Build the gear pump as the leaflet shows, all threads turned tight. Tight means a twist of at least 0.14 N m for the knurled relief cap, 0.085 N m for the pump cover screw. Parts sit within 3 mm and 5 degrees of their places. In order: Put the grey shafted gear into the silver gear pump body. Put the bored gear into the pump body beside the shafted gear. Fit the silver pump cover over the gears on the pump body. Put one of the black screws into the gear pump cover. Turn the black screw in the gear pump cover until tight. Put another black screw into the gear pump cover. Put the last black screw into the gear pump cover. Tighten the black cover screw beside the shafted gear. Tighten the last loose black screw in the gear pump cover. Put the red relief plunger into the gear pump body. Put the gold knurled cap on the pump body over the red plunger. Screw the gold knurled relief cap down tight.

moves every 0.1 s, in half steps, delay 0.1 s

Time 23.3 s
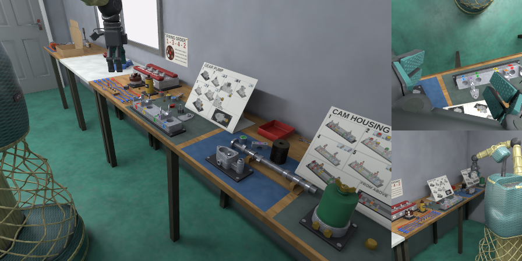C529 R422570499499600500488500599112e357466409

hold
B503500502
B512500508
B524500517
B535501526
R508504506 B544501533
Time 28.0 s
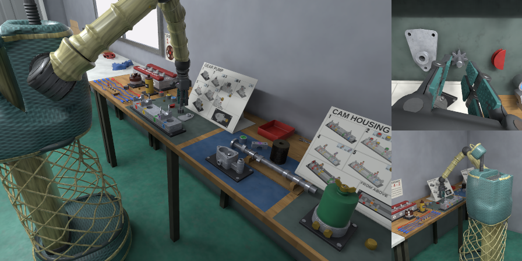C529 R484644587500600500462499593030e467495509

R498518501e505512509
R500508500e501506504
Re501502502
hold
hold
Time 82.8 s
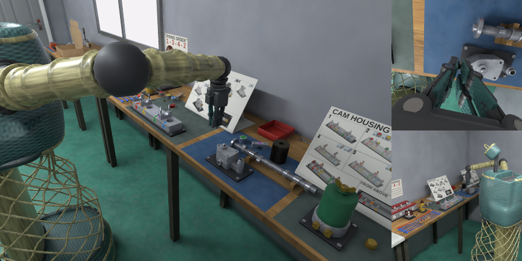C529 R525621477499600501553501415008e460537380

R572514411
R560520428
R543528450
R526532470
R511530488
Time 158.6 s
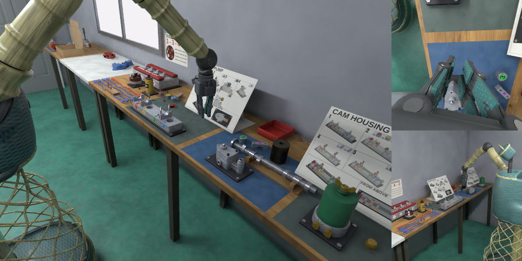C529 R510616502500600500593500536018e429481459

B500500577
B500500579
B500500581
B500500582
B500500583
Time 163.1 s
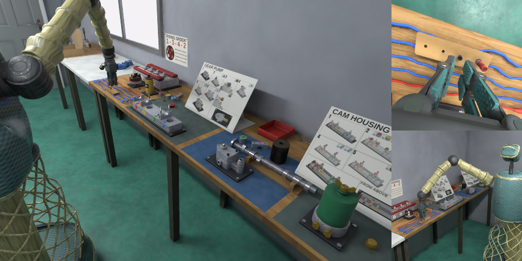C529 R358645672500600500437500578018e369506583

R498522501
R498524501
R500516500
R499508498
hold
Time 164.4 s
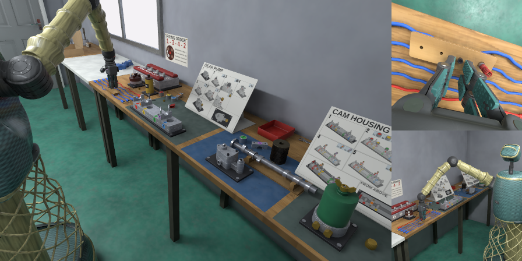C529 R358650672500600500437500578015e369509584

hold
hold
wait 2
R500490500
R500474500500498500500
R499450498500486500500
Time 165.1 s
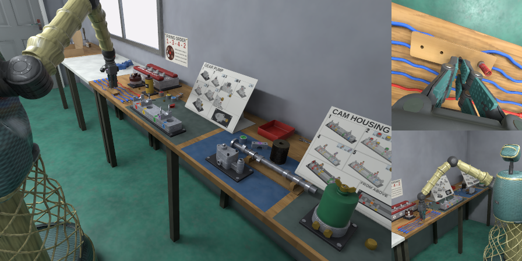C529 R358648672500600500437500578008e369509584

R499434498500472500500
R499434498500458500500
R499444498500450500500e537480477
R499454498500452500500e538486481
R501460496499456498500e532488483
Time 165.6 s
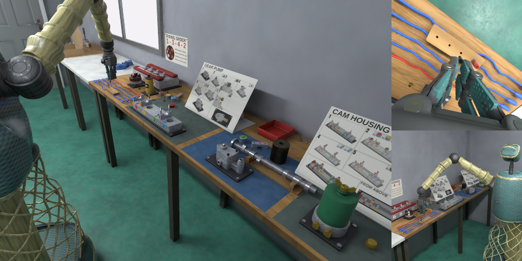C529 R358633671500600500415499552008e375502578

R497460490500458500500
R498462488500460500500
R497466484500460500500
R499468484500462500500
R498470480500462500500
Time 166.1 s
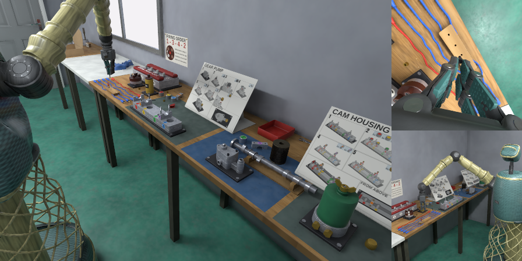C529 R357623668500600500401500516008e383498573

R498470475500462500500
R497474472500462500500
R497478472500462500500e533492479
R496480470499460498500e535492478
R498482469499462498500
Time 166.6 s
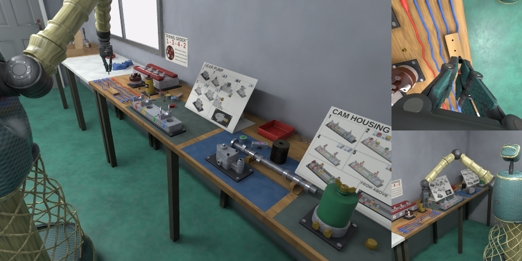C529 R357616662500600501402500480008e391494566

R498486475500470500500
R498490482498480501500
hold
R499498498500498500500
hold
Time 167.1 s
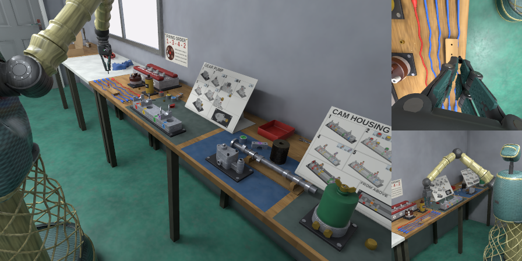C529 R357614657500600500408500460008e397493562

hold
hold
B500500496
B500500489
B500500480
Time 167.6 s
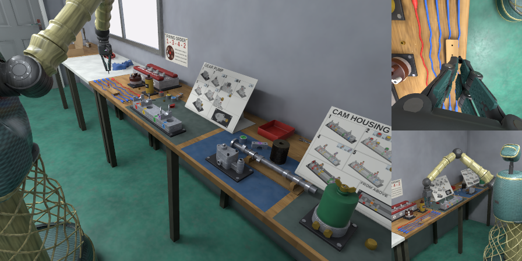C529 R358614656500600500408500461008e397492562

B500500472
R501500497 B500500464
R501500497 B500500457
B500500449
R501498497 B500500443
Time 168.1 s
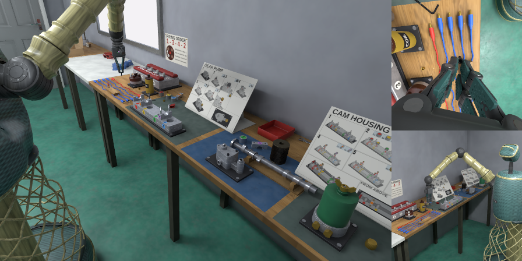C529 R385614646500600500404500474008e410492549

B500500437
R502498499 B500500432
B500500427
B500500424
B500500421
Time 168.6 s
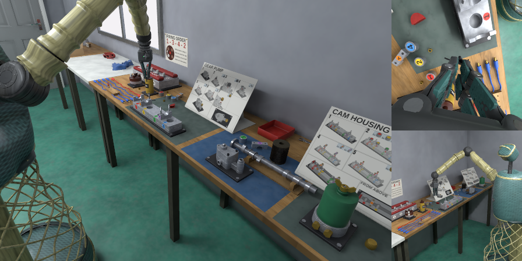C529 R433614617500600500400500499008e432492518

B500500419
B500500417
R499500498 B500500416
B500500417
R497498499 B500500419
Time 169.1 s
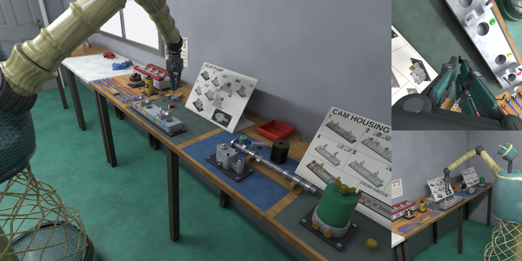C529 R479614566500600500404499529008e447493473

B500500421
B500500424
B500500428
B500500432
R499500503 B500500438
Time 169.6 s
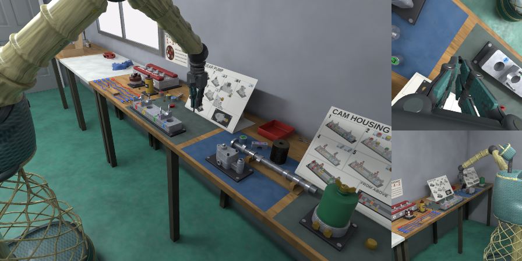C529 R505614508500600501417499555008e448492427

B500500443
R497498503 B500500450
B500500457
R499498503 B500500465
R499500504 B500500472
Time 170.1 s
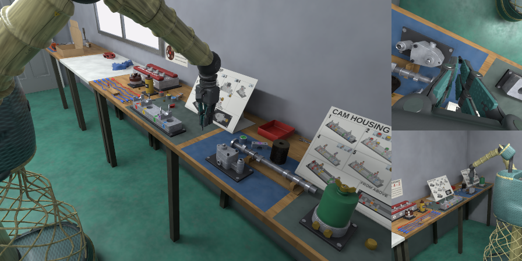C529 R513614467500600501429499570008e441492396

R499500504 B500500480
B500500489
R499498504
hold
hold
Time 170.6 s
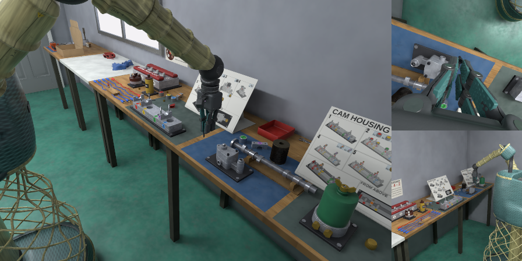C529 R513614456500600501433500574008e437492388

hold
hold
R501500502500490500500
R502502506500478500500
R504506507500460500500
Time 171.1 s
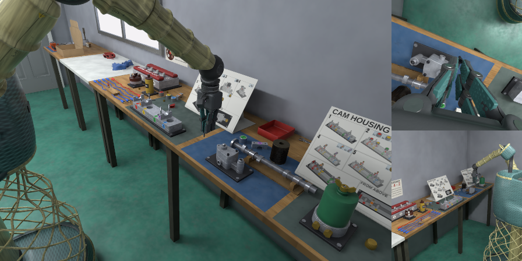C529 R514614457500600500429500570008e438493388

R508510510500440500500
R508514512499426498500e524540475
R509514514499418498500
R509514514500414500500
R511514515500414500500
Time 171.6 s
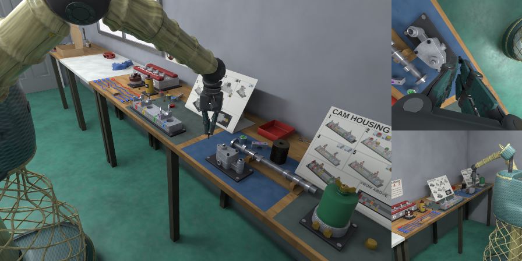C529 R516617460500600500401500514008e443501383

R511514513499414498500e522542482
R509514514501414497500e522542482
R509514514502414499500e521540487
R509514514500412500500e519538494
R511516513499412498500e517538494
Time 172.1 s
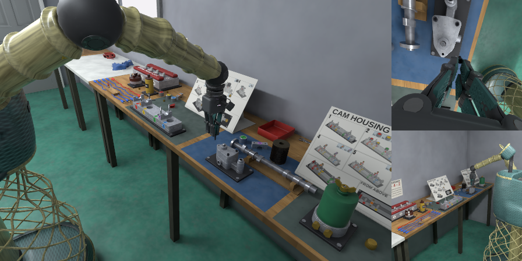C529 R519621464499600500422500438008e449512379

R509516514499414498500e517538494
R508514512499420498500
R508514510500424500500
R506512511500436500500
R505512509500448500500
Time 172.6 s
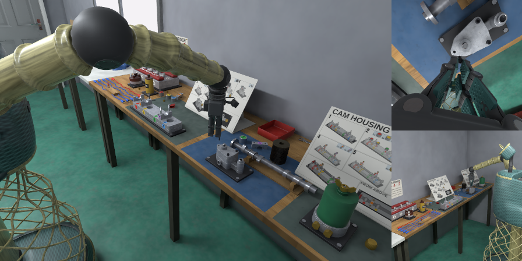C529 R521625467499600500486500401008e453521379

R504512507502462499500
R502514506500476500500e508520499
R501516504499488498500
R501514502
R498510501
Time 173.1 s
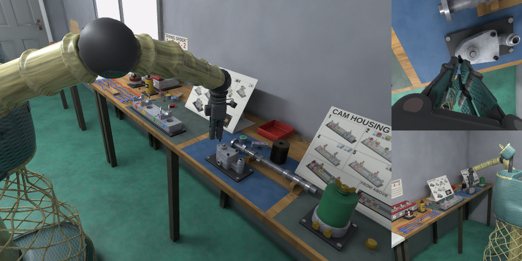C529 R523629468500600500512500401008e455526379

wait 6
R500498500
hold
hold
hold
R496506501
R492512501
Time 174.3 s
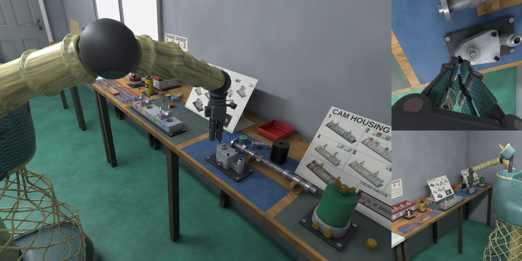C529 R523630468500600500512500401008e455527379

R494514500
R498510501
R498508501
R498506501
R498504501
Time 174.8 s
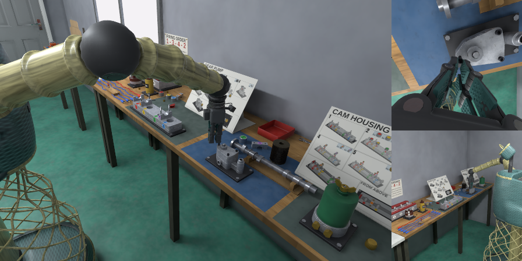C529 R522634468500600500512500401008e456527379

R498504501
hold
hold
hold
R501502502
R503504501
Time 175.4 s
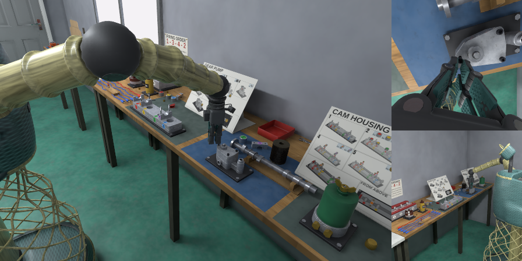C529 R522635468500600500512500401008e456528380

R503508501
R501510502
R499508503
hold
hold
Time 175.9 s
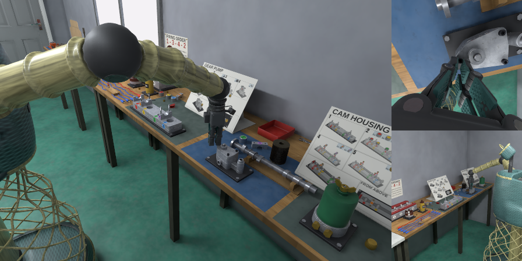C529 R522637468500600500512500401008e456529381

hold
R500504500
R498506501500504500500
R499506504501524502500
R499506511501552502500
R501504516501580502500e493462549
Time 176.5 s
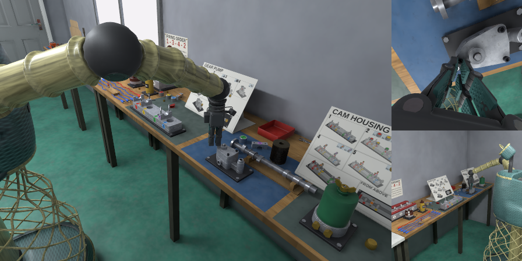C529 R522637469500600500499500400008e456528381

R502504520501598502500
R508504516500608500500
R510504518500612500500
R513504515501616502500e496478552
R516504511501618502500e495482550
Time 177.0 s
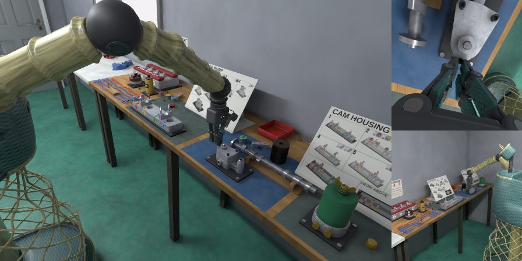C529 R524637473500600500418500443008e454519395

R517506507503618501500e493480549
R518506503502614499500e491480549
R511506501500580500500
R503506501500534500500
hold
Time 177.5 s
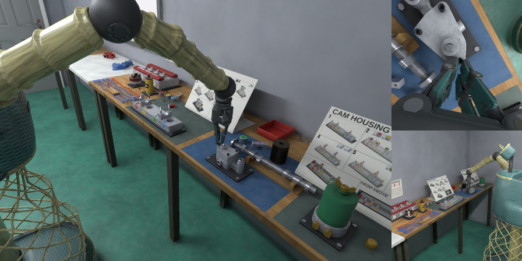C529 R529637474500600500404500528008e453514407

hold
R492504502500474500510
R487504504500444500506
R482504502500414500500
R480502496500394500500e510524446
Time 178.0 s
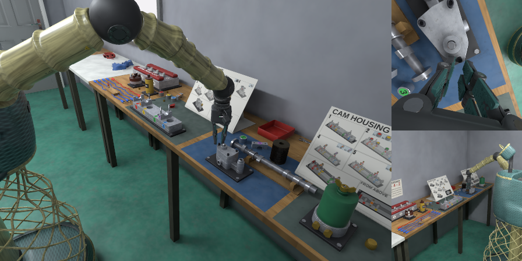C529 R527638474500600500400500502015e453514406

R480498492500386500500e509526438
R481498487500386500500e508526441
R484498484500388500500e507528445
R486500483500388500500
R492500482500390500500
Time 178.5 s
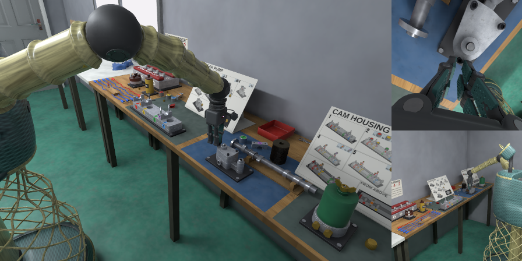C529 R522638471500600500449500414014e455521392

R494500483500396500500
R499500490500432500500
R499500498500474500500
hold
hold
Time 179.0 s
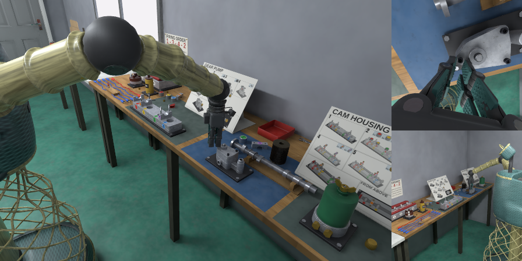C529 R522638468500600500509500400014e456526384

R499498504500526500486e499498504
R499498511500556500500
R501500516500582500500
R504500520500598500500e497476541
R508498518500608500500e497478543
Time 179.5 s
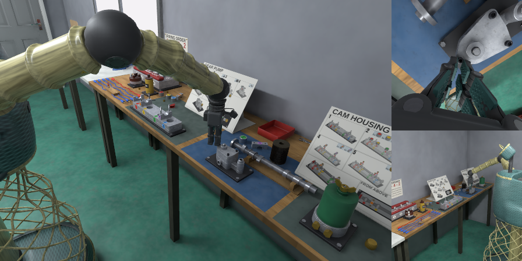C529 R522638471500600500463500407009e455523388

R512498517501612502500
R516498511501616502500
R518498509500618500500
R518498505499612498500
R517498501499604498500e490478545
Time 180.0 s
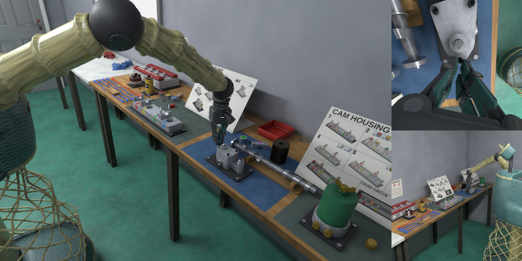C529 R527638474499600501401499487009e454517401

R512498498497572499500
R504498499498530501500
hold
hold
R492498501499474498510
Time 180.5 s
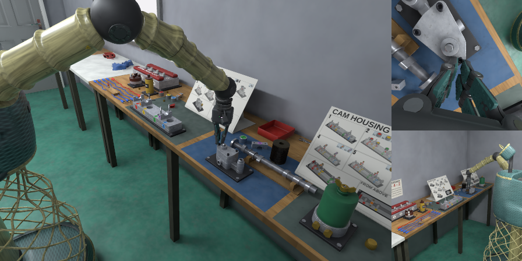C529 R529638474500600500404500529009e453514408

R485498501499446498505
R481498500500416500500
R480500496500394500500e510524448
R480502492500384500500e510528442
R482500489500386500500e509528444
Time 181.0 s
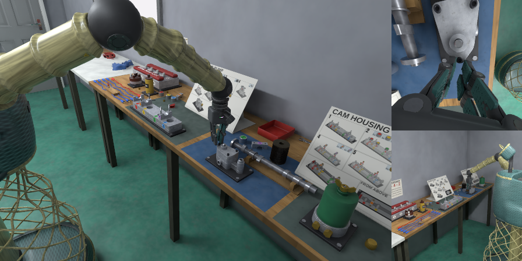C529 R525638474500600500408500461014e454517400

R485498486499386498500e506526448
R486500483499388498500e507530449
R492500484500390500500e506530454
R496500482500398500500e504526461
R498500488500434500500e502518474
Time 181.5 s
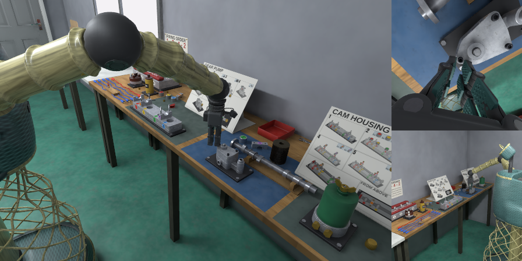C529 R522638469500600500488500401014e456524386

R498500494500474500500e501508489
hold
hold
R500498506500526500486
R500498513500556500500
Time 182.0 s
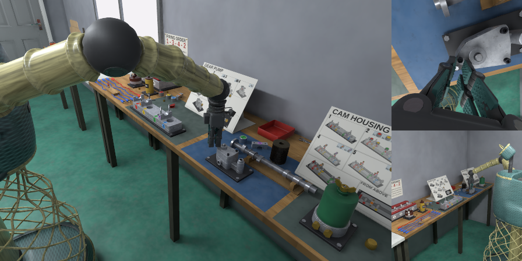C529 R522638468500600500507500400014e456526383

R501498516500580500500e498480532
R504498518500598500500e498480539
R508498518500608500500e496476546
R512498517501612502500
R514498512501616502500
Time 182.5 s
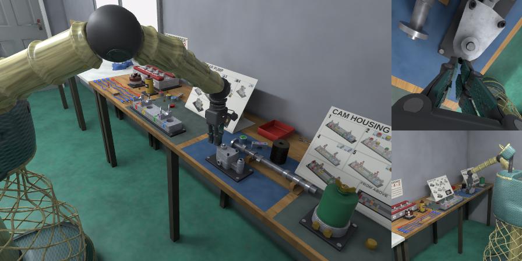C529 R523638473500600500429500429009e455521392

R518498509500618500500
R518498505499614498500e491476549
R517498501497604499500
R510498499498572501500
R502498499500530500500
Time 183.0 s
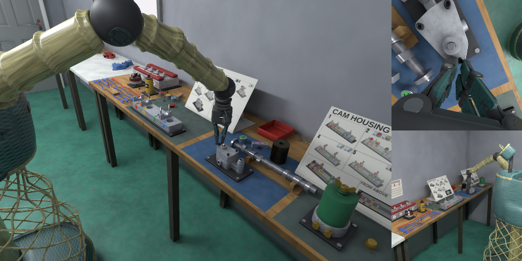C529 R529638474500600500403499523009e453515405

R498498501499506498500
hold
R496498501500498500510
R494498502500480500506
R490498501500456500500
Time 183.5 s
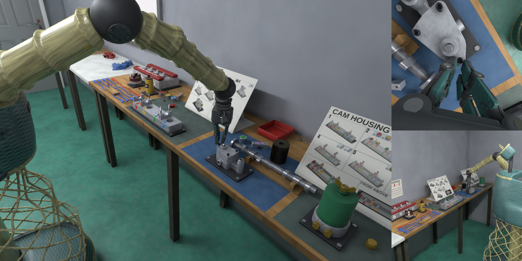C529 R529638474500600501404500528018e453514407

R485500499498426501500
R480500498498398501500e510522453
R480498496499386498500e511526444
R482500489499386498500
R485500486500388500500
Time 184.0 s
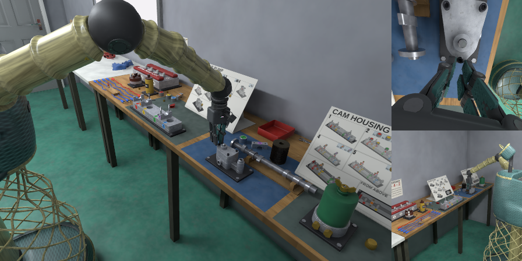C529 R524637473500600500415500447015e455518398

R487500485500390500500
R491500484500394500500e505530452
R494500481500396500500e506532454
R497500484500418500500e503524465
R498500494500458500500
